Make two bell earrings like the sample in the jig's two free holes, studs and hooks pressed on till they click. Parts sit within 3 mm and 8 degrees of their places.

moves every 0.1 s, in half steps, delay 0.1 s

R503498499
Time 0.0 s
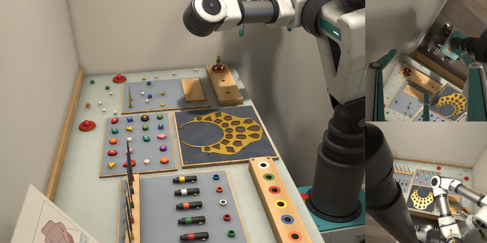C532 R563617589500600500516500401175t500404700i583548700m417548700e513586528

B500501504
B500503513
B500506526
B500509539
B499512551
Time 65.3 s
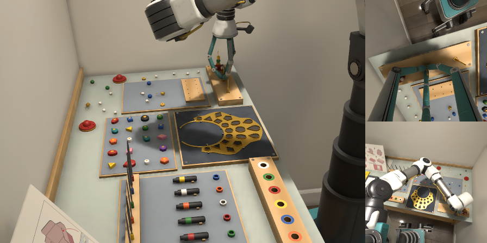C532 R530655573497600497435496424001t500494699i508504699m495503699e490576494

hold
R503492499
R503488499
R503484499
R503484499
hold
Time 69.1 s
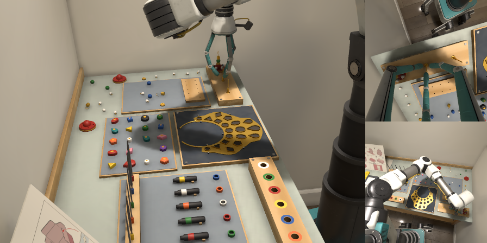C532 R530649572498600496435496424021t500483699i515508700m485509700e489573494

R501450498
R503468497
R503482499
hold
hold
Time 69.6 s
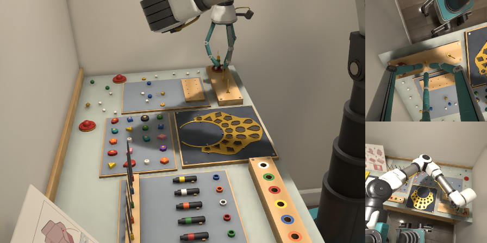C532 R530643572498600496435496424021t500483699i515508700m485509700e488571494

hold
Rt500513499i512507500m488507500
Rt500524491i514509500m486508500
Rt500524490i515509500m485509500
Rt500523488i510506500m490506500
Rt500522487
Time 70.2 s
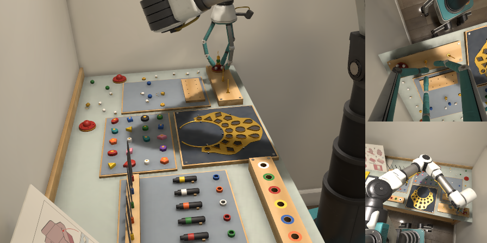C532 R529643572498600496435496424045t500513688i532519700m468519700e488570494

Rt500521486
Rt500520484
Rt500518483
Rt500517482
Rt500511488
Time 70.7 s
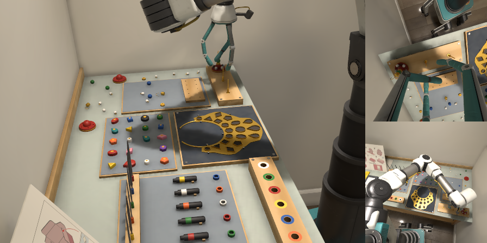C532 R529643572498600496435496424070t500545663i534520700m466520700e488571494

hold
hold
R479498504501498498500e496500488
R450500512503494499500
R409502521504486500500
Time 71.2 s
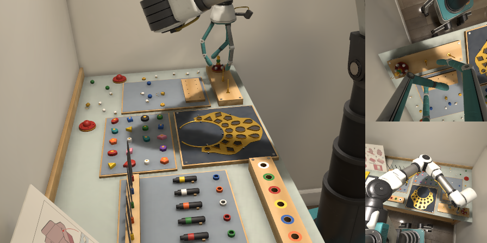C532 R527643573499600497436497423076t500553655i534520700m466520700e488570493

R378504528506480500500
R356504536509472499500
R344504538511468500500
R340504538513464501500e490486481
R340504538513462499500e494492489
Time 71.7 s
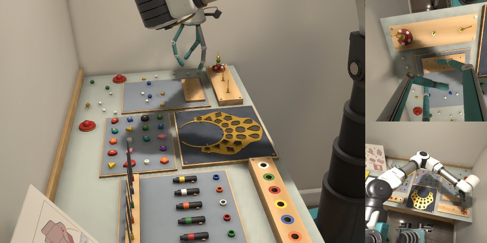C532 R498644581500600502451501413076t500553655i534520700m466520700e485566489

R338504537513458499500e499498502
R338504537513458499500e502498512
R340502538514458497500e507500525
R340504538514460497500e512500539
R341506539512464496500e523502561
